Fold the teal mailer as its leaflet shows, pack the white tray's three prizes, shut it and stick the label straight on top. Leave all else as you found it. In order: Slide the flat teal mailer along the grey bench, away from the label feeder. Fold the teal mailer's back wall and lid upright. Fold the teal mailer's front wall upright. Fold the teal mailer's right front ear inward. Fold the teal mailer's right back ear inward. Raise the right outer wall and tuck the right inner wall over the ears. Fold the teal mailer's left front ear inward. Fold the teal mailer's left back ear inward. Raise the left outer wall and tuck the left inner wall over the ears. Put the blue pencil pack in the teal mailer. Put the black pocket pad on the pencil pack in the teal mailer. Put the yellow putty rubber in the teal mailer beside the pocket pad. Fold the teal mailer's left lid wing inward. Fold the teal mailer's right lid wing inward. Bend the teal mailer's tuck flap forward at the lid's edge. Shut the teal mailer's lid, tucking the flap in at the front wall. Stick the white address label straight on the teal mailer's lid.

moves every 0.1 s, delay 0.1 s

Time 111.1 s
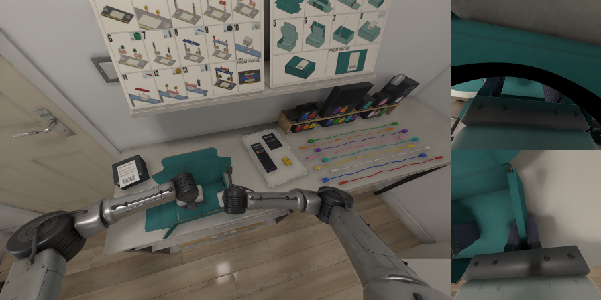C554 R501669310487589545596500528010e589634287 L465672300500600500596500527070e397609259 E486554

hold
hold
R502507500502500500490e502499500 L500491498500500500460
R501500500501500500500 L501470497500499500460
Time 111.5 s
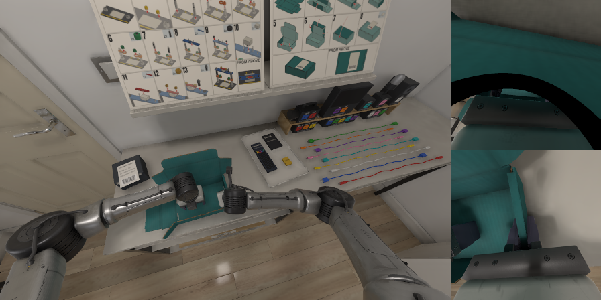C554 R501669310487589545596500528010e589634287 L465672300500600500596500527070e397608259 E486554

R501498500 L502453497500499499460
R502499500 L502452495
R512500501 L503463489501500497460
R524500501 L505477481502500494460
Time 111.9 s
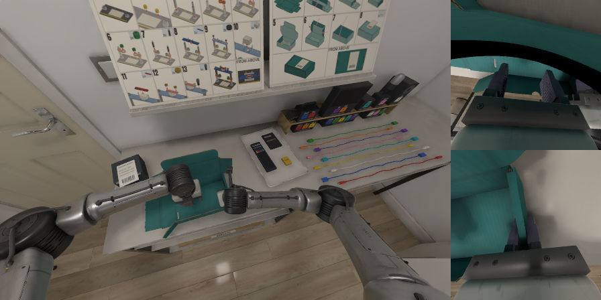C554 R501668310487588545596500528009e589633288 L466655299501600500596499527055e394601260 E486554

R532501500500501500500 L507491473502501491460e483499486
R533501500 L508499469502501490460
R531501501500502500500 L508502468502501489467
R531501501 L508501468503501489500
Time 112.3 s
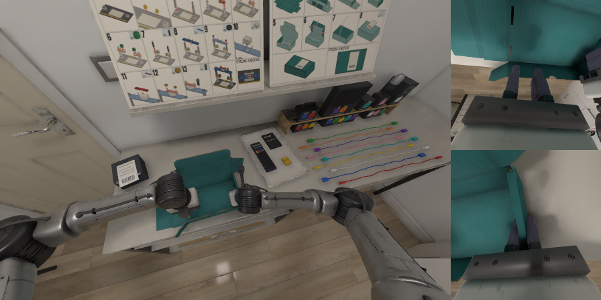C554 R514668311487588546596500527009e600631285 L468650288513599504595486526019e388600255 E486554

R531501500e530487491 L508501468503501489500
R530501500500501500521 L508502469503501489500
R519500501 L508505470502501488500
R507501501 L506509472502501488500
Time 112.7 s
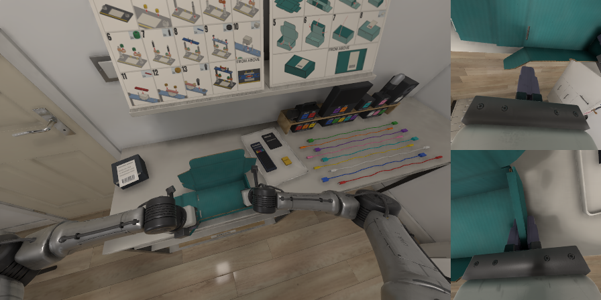C554 R526668311488588546597500525009e612626282 L472651275529595508592470524000e382605246 E486554

L503518476503500487500
R499499500499500499521 L501527481504500486500
R500483497493500498500 L499536484504500485500e487518461
R499466495487500497500 L498537487503500486500
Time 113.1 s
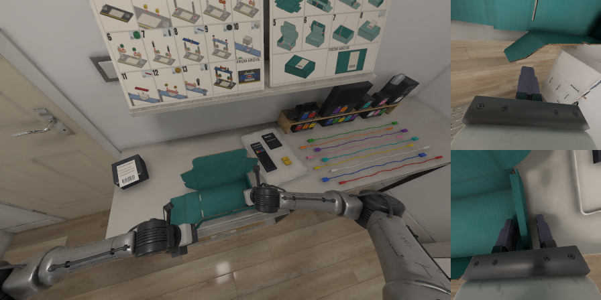C554 R527667311489589544597499525041e613625281 L473659266546588512585452522000e376612234 E486554

R494461494483500496500 L498525493502500491500
R487469494482500495519
R475482494482500495500
R467495495483500496500
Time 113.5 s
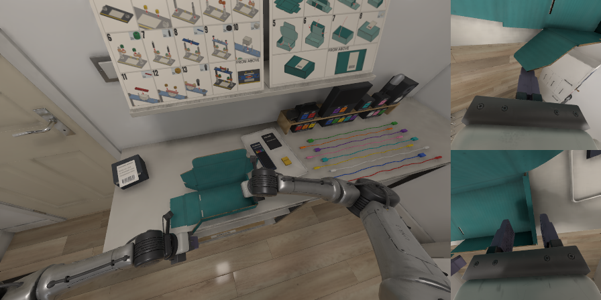C554 R523653308494597523597500525054e608620288 L473668263556582514579442520000e373617224 E486554

R465507494485500496500
R470515495487500497500
R481528496491500498500
R491538498e491513495
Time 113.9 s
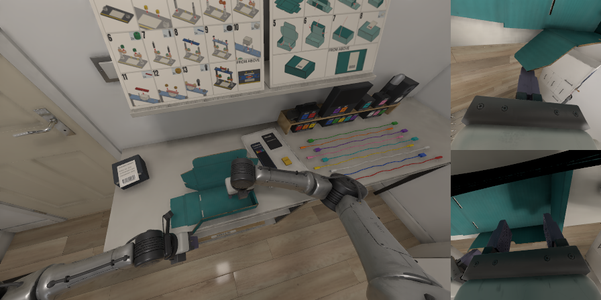C554 R510657306499600502597500525060e592623294 L473667263555582514579443520000e373617224 E486554

R498540499499500499500
R500533500500500500500
R500525500
R500518501
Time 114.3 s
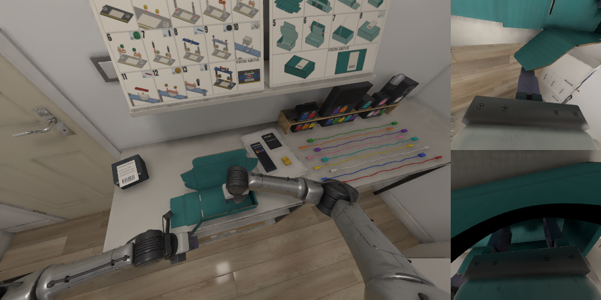C554 R509671306500600500597500525060e589628292 L473667263555582514579443520000e373617224 E486554

R501511500
hold
hold
hold
L495502511
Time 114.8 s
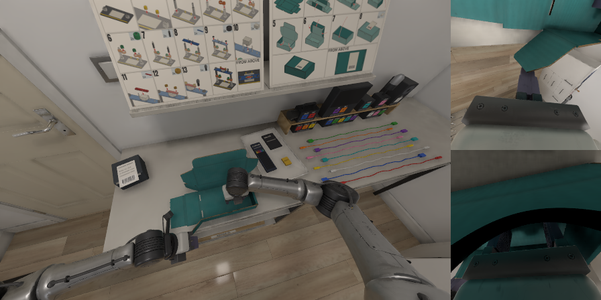C554 R509672306500600500597500525060e589629291 L473668263555582514579443520000e373617224 E486554

L489504523
L483506529
L480506529
L484503532
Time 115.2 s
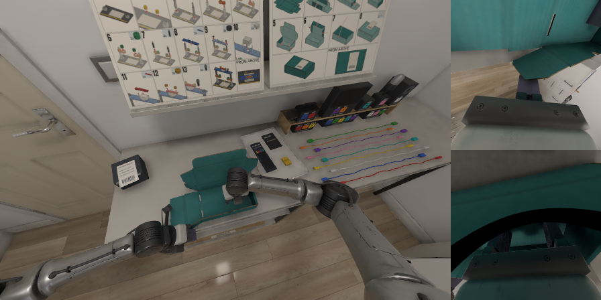C554 R509672306500600500597500525060e589629291 L469669270556582514579443520000e373615225 E486554

L493498535
L508496534
L520497529e518502529
L528498519
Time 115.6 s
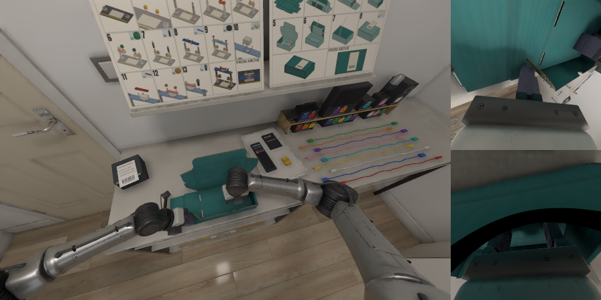C554 R509672306500600500597500525060e589629291 L466669284556582514579443520000e375613231 E486554

L530499509
L525500499
L518501494
L509501493
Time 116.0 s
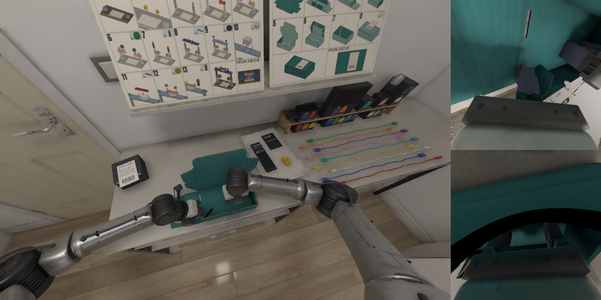C554 R509672306500600500597500525060e589629291 L477669289555582514580443520000e383616241 E486554

hold
hold
L499500498
L486499502
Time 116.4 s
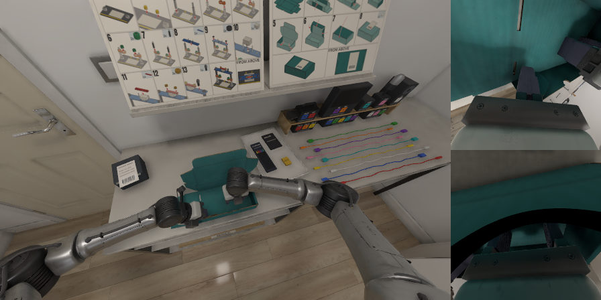C554 R509672306500600500597500525060e589629291 L480669288555582515580443520000e384617241 E486554

L470498507
L457494509
L455489510
L456484515
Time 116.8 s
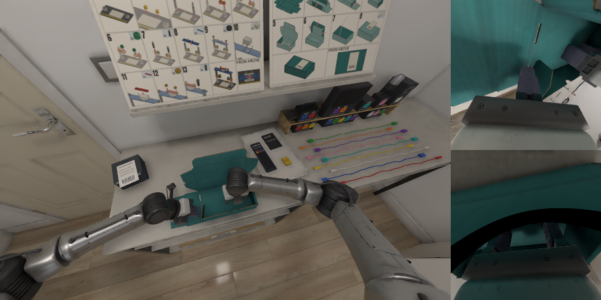C554 R509672306500600500597500525060e589629291 L467667291555582514579443520000e379614237 E486554

L460483523502500500500e486480492
L467486530506500501500
L476491534510500502500
L484496536514500504500
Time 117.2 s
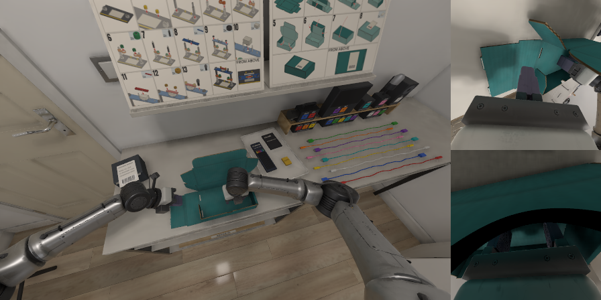C554 R509672306500600500597500525060e589629291 L452661301555581519580442517000e373606233 E486554

L489499538517500505500
L492500538519500505500
L493500537519500505500
L496502534517499504500e508504509
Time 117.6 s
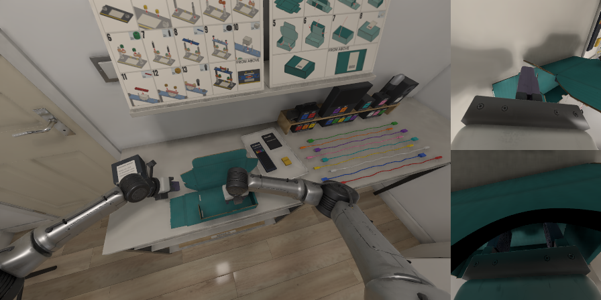C554 R509672306500600500597500525060e589629291 L448660316550578538584445503000e375607235 E486554

L502505530515499503500
L515512521510500502500
L527518510
L526517495
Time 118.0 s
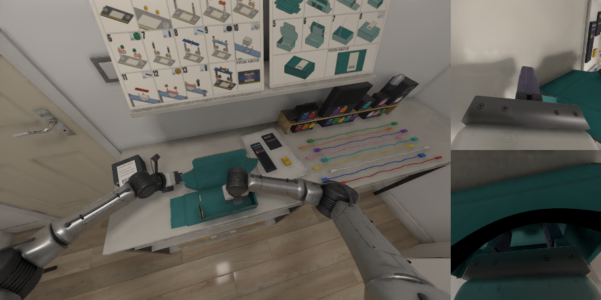C554 R509673306500600500597500525060e589629291 L451664327547572551586449494000e379610240 E486554

L516512482
L503507471
L497505466
L499503463
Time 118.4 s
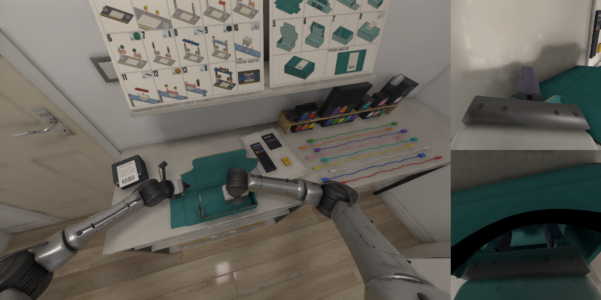C554 R509673306500600500597500525060e589629291 L456668319546572551586449494000e381616239 E486554

L507501463
L519500470500500500500e499510489
L529500479e508514500
L535500492e516516511
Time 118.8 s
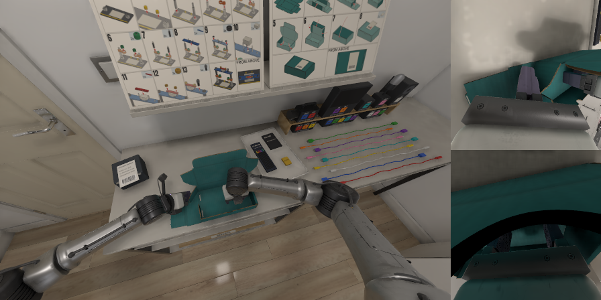C554 R509672306500600500597500525060e589629291 L461668306546572552586449494000e378619230 E486554

L534500502500500500500e520515516
L525500511e519509518
L517500515
L508500511
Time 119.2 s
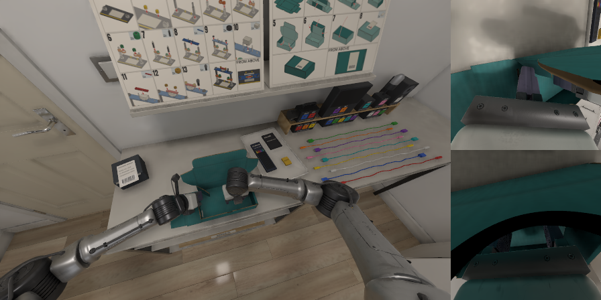C554 R509672306500600500597500525060e589629291 L473668308546572552586449494000e385624236 E486554

hold
hold
L487500489
L476500479
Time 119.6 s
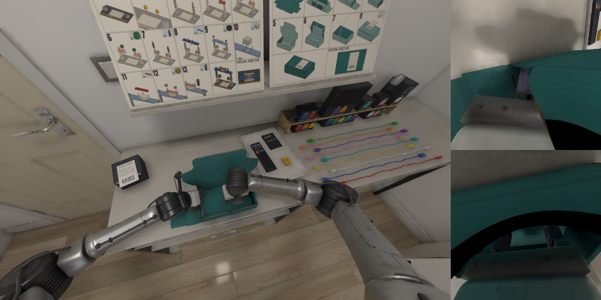C554 R509672306500600500597500525059e589629291 L474668310546572552586449494000e387625238 E486554

L467500478496499502500
L467498485491497504500
L470497490487496507500
L474498488485497509500e490478505
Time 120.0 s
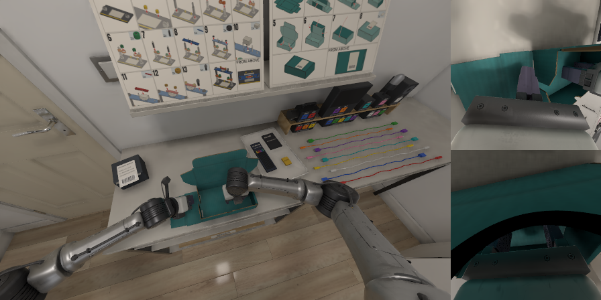C554 R509672306500600500597500525059e589629291 L461668302542578547588452501000e379620231 E486554

L476499486485498511500e493479507
L476500486485498512500
L476501485485498513500
L476501486485499513500
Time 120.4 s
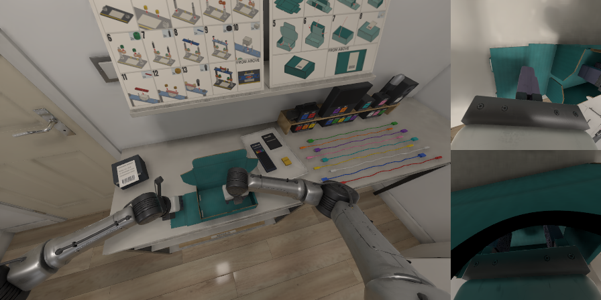C554 R509672306500600500597500525059e589629291 L452668297528591530594467512000e375613232 E486554

L476501486485499513500
L476501486485499513500
L476501485486499514500
L478500487487499513500
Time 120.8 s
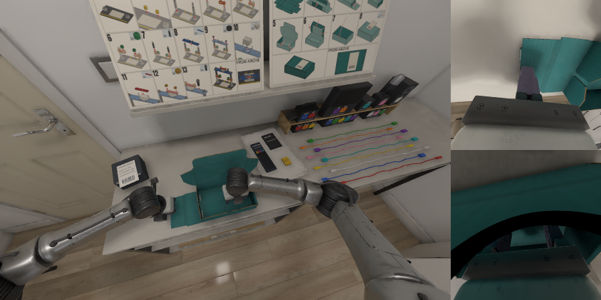C554 R509672306500600500597500525059e589629291 L442668291510599510598488518000e375608235 E486554

L486500491491499508500
L494500497496500503500
hold
L500500499
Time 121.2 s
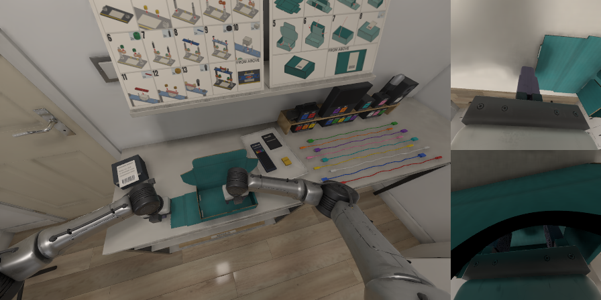C554 R509672306500600500597500525059e589629291 L437668288500600500598500520000e375606237 E486554

L500501499
L499510499
L498518498e502505500
L499516498
L501508500
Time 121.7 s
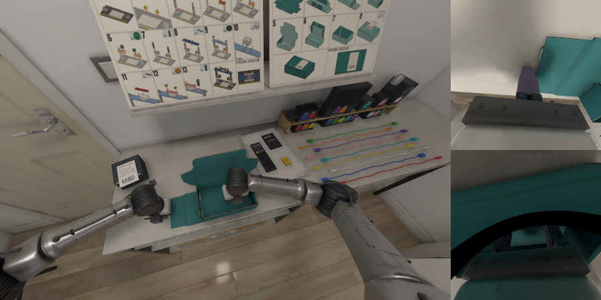C554 R509672306500600500597500525059e589629291 L437671288500600500598500520000e375607236 E486554

L504503501
L506502501
L509502502
L509502501
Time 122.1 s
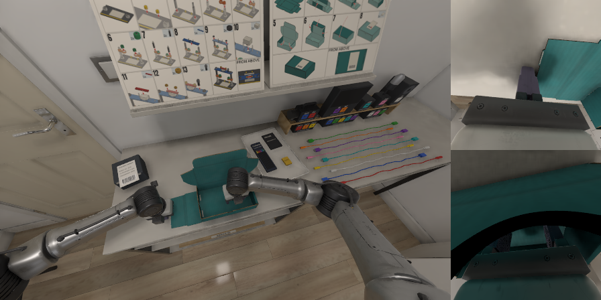C554 R509672306500600500597500525059e590629291 L438673288500600500598500520000e376608237 E486554

L507500500504501501500
L504497500508501501500
L502492500513500500500
L503487500515499497513
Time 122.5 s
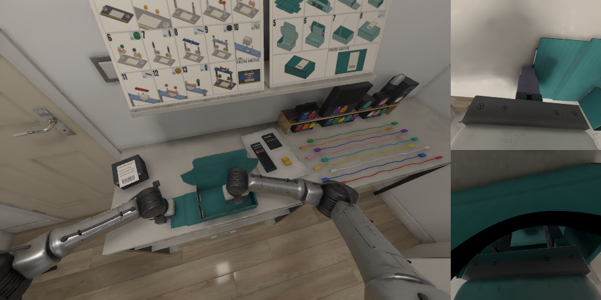C554 R509672306500600500597500525059e589629291 L439673289498600505598501519000e377608238 E486554

L506483500513497491500
L508482500509496485526
L510482501506497482500
L512483501505499481500
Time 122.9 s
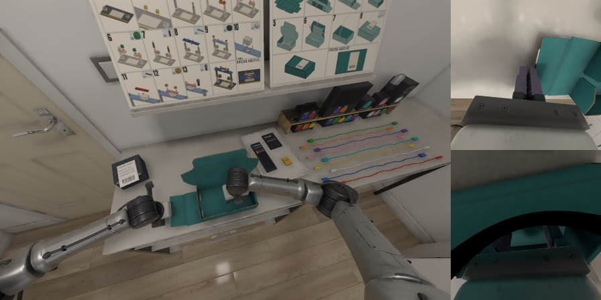C554 R509672306500600500597500525059e590629291 L440666289507597523597487523009e372607231 E486554

L512484501505500480500
L512484501504500480514e491495484
L514485502503501480500
L518487503503502481518
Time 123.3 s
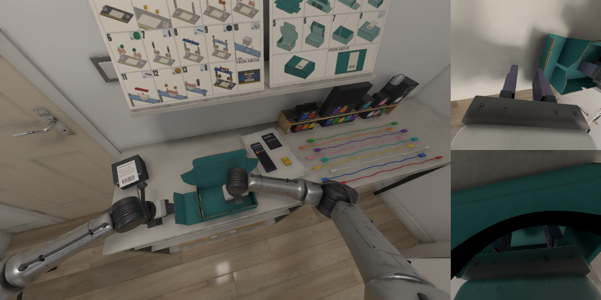C554 R509672306500600500597500525059e589629291 L445660290532590530589461523034e368606223 E486554

L523490504502502481500
L526494505500503482515
L527500506498504485500
L526506505497504490500
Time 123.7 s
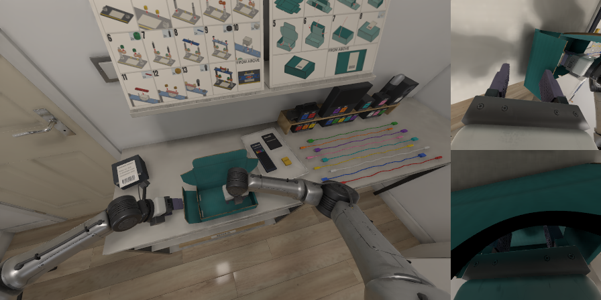C554 R509672306500600500597500525059e589629291 L453655292555577530576438519060e368608222 E486554

L523510505496505494500
L520511504496505496500
L517510503496504498500
L516507501496504501488
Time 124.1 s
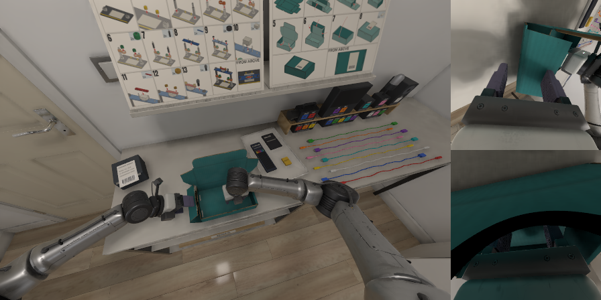C554 R509672306500600500597500525059e589629291 L463658294566572523570430517062e373613228 E486554

L515503501496503506500e511498521
L514500501496501511485e512492526
L512498502495500516500
L511499502495500518500
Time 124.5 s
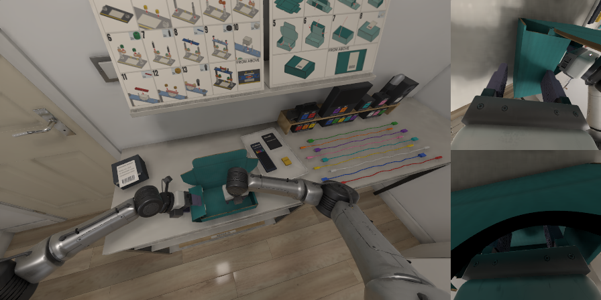C554 R509672306500600500597500525059e589629291 L469659295562577516575436519058e378613236 E486554

L509501502495500519500
L508502502496500519500
L508502501496501519500
L507503501496500519493
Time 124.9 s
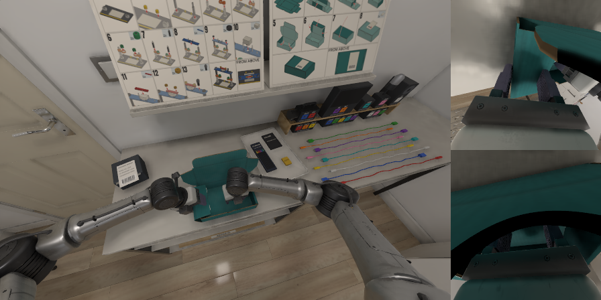C554 R509672306500600500597500525059e589629291 L473659296540591510588459523047e385609248 E486554

L504505501500500519500
L501507501505500518489
L499507501508499515500
L498508500508499512491
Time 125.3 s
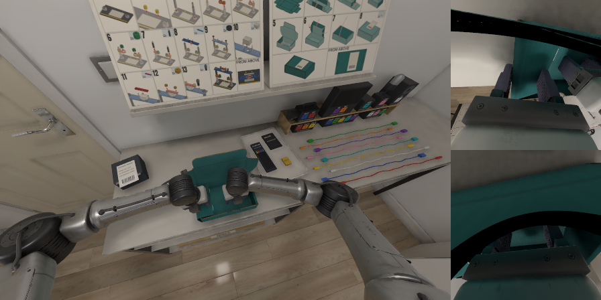C554 R509672306500600500597500525059e589629291 L475661297515598510596483523042e394606258 E486554

L498509500508499510500
L498508499507499510494
L497507499507499510496
L497506499508499509496e508499506
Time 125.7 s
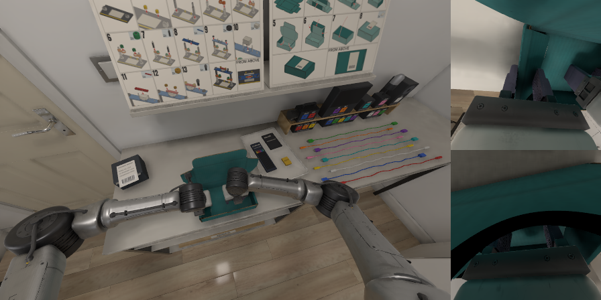C554 R509672306500600500597500525059e589629291 L474663297498598521597496524028e398606261 E486554

L496506498507499506500
L496505498507499504493
L496505498506499503500
L496504498504500503472
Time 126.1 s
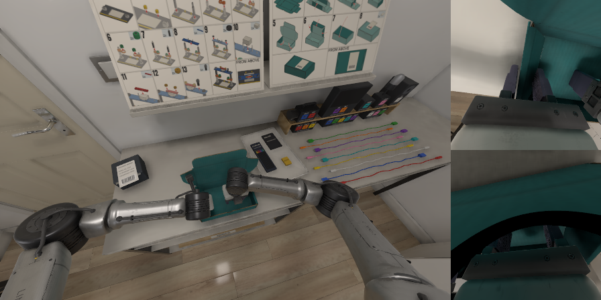C554 R509672306500600500597500525059e589629291 L474665297489594531597503526028e401606263 E486554

L496503498502500501500
L494503498
L494503498500500501500
L494503498500501501500
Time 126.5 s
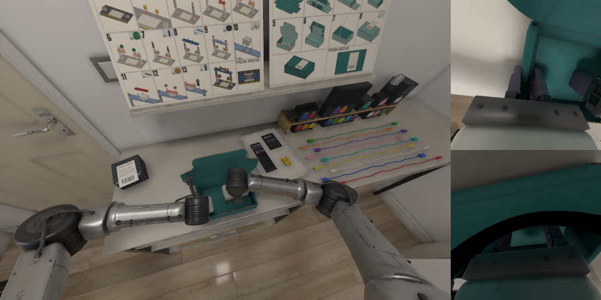C554 R509672306500600500597500525059e589629291 L473665297490593536597501526018e400606262 E486554

L494502498500501501500
L494502498500501501500
L495502498500501500500
L496502498
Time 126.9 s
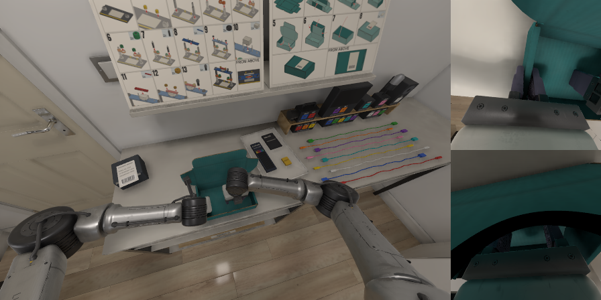C554 R509672306500600500597500525059e589629291 L472664297492593537597499525009e398606261 E486554

hold
L496502498500501500500
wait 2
L496503498501501500507
L496505498503501500500
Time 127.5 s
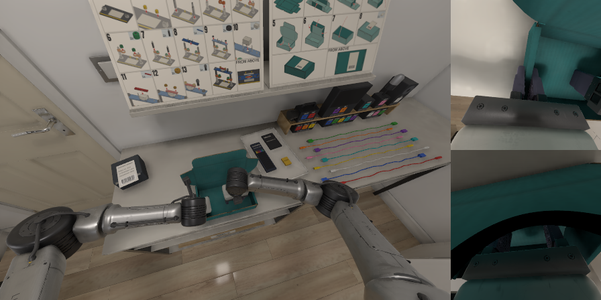C554 R509672306500600500597500525059e589629291 L472664297492593537597499525009e398606261 E486554

L496507498505501501500
L496509498505501502507
L496510497504501502500
L496510497503501501500
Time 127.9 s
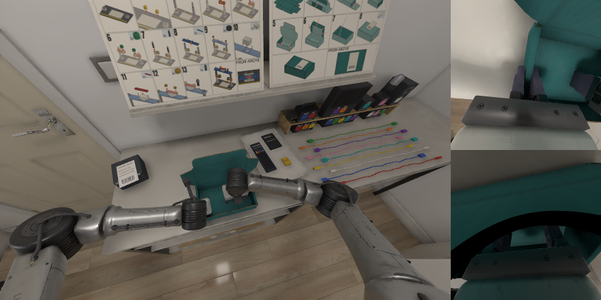C554 R509672306500600500597500525059e589629291 L472665297490590542597499525010e398607260 E486554

L496510497503501501500
L496510497503501501500
L496510497502501501500
L496511497501501501500e500502499
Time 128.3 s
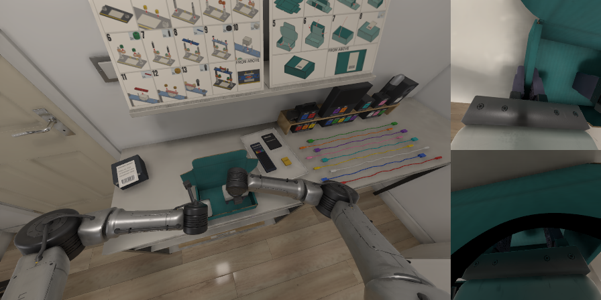C554 R509672306500600500597500525059e589629291 L472667297489588546597499525010e399609260 E486554

L496512497
L495513497
L495514497
L495516497
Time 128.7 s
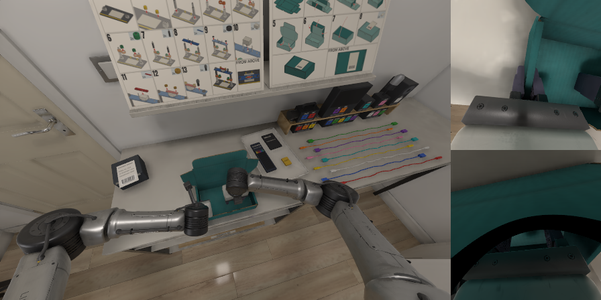C554 R509672306500600500597500525059e589629291 L472668297489588547597499525010e399609260 E486554

hold
hold
hold
hold
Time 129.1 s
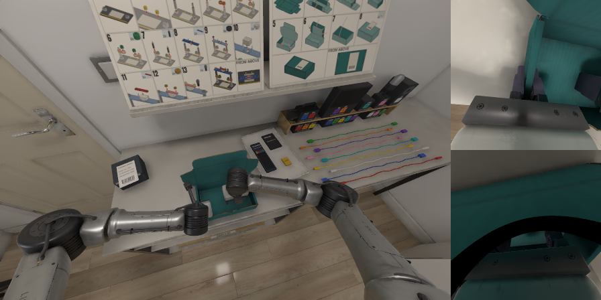C554 R509672306500600500597500525059e589629291 L472669296489588546597499525009e399609260 E486554

hold
R501489498 L496510498501501501490
R502467496 L497505499500501500500
R502449495 L498499500499500500500
R506449496500500500515e506473514 L499495501499500500520
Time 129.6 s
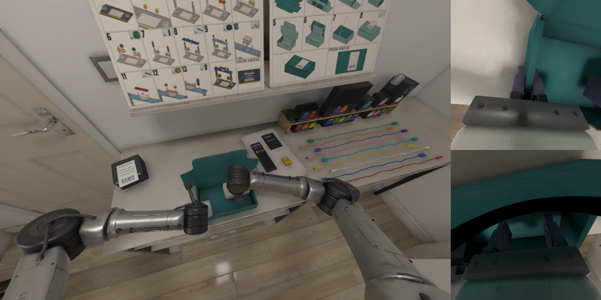C554 R510664305500600500597500525060e590627292 L472668297489589545597499525009e399609260 E486554

R521464500500499500500e521473507 L501494501
R539480505500498500500e538478496
R552494505e548484486
R555498505500498500500 L501498498499500500500
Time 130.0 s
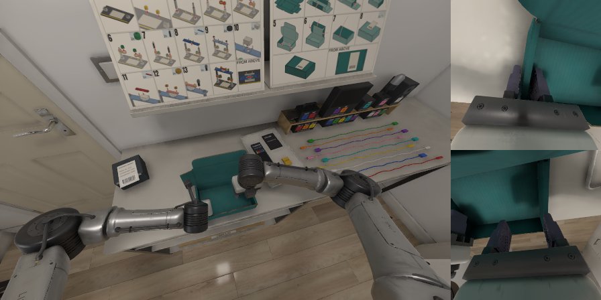C554 R520651306500600500596500527065e598618295 L472667297489589544597500525027e399608261 E486554

R555499507500497500500 L501480493494500499500
R554499508500497499500 L501462487489501497508e493476504
R552499510500497499500 L499462486490505497500
R548501512 L494472489495509497500
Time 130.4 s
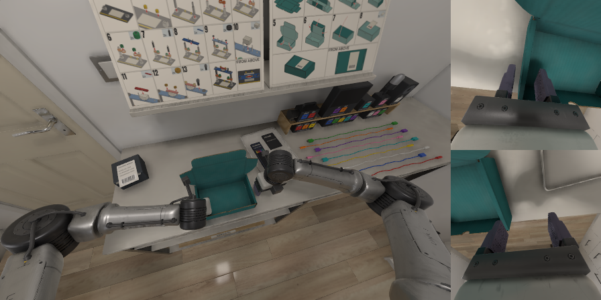C554 R543650309500600501595500530075e618611286 L473657293492593536597499524037e397604262 E486554

R537503520500498500500 L489485493500513497500
R524505529500498500500 L485493496504516497500
R508508540500498500500 L483497499507518498500
R498511548 L483497499507519498500
